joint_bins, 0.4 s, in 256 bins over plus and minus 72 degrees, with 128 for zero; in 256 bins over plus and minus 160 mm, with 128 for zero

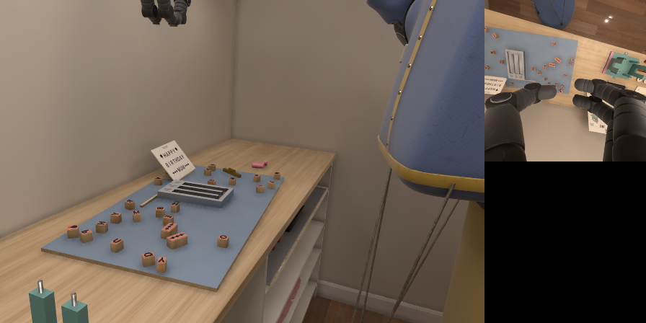R joints 133 4 -105 101 -70 40 98, 623 178 505, 0 0 -100, 0 100 0, 27, tips 0 -26 159, 15 24 160, -15 24 160. Torso joints 802. Base. Camera 328 868 455, 19 -94 -28, -98 -21 5

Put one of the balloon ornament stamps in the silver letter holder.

122 135 124 138 131 118 130 45 128 128 128 128 128 128 128 128 128 128 128 128 128
